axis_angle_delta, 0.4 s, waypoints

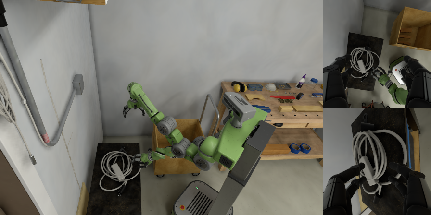R 539 305 117, 62 29 -73, -58 -46 -68, 54, tips 18 -35 147, 18 35 147, -18 35 147, -18 -35 147. L 678 202 471, 14 -11 -98, -59 -81 1, 120, tips 18 68 147, 18 -67 147, -18 -67 147, -18 67 147. Camera -133 1028 1499, 44 -63 -64, -77 -63 9

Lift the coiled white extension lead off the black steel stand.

right position: 4.2 1.9 -7.0; rotation: 0.65 -0.62 -0.45 0.2; gripper: 5.4; index: 0.0 -0.1 0.0; middle: 0.0 -0.1 0.0; ring: 0.0 0.1 0.0
left rotation: 0.70 -0.71 0.01 0.1; gripper: 12.0; thumb: 0.0 0.0 0.0; index: 0.0 0.0 0.0; middle: 0.0 0.0 0.0; ring: 0.0 0.0 0.0
